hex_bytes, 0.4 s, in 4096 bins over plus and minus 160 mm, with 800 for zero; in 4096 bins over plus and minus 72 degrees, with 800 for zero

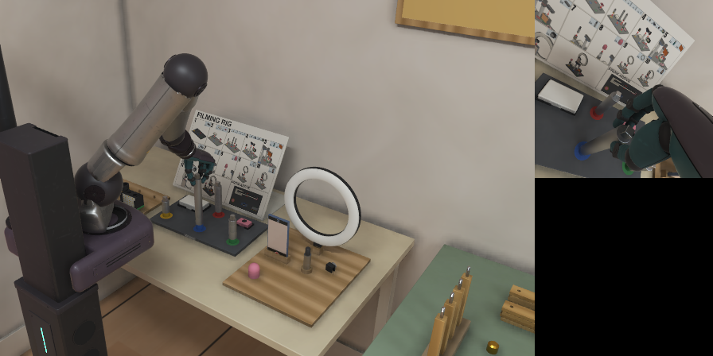R -203 843 1551, -3 100 3, 65 0 76, 17, tips 15 28 124, 24 59 126, 6 61 125, -10 43 56, -22 41 51. Base. Camera 1781, 1 47 88, 100 -2 0

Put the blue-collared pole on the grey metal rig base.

8048017F77CC7F3D56FA980080080080080080080381480D800800800800800800800800800
